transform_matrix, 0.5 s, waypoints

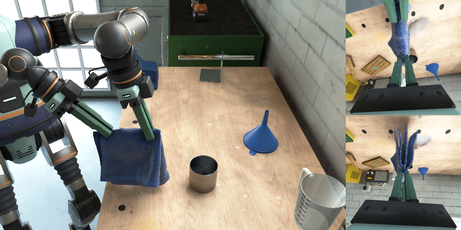R 505 134 201, 47 53 -70, -74 68 2, 6. L 575 208 202, 18 20 -96, -73 68 1, 8. Camera 1049 -87 652, -64 49 -58, 61 80 0
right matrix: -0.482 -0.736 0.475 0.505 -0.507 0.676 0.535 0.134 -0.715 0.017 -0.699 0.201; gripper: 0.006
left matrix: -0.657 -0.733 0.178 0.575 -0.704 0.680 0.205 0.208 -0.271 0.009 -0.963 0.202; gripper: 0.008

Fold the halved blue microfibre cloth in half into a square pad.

right matrix: -0.482 -0.735 0.476 0.506 -0.506 0.677 0.534 0.133 -0.715 0.017 -0.699 0.201; gripper: 0.005
left matrix: -0.655 -0.733 0.185 0.576 -0.705 0.681 0.200 0.207 -0.272 0.001 -0.962 0.202; gripper: 0.005
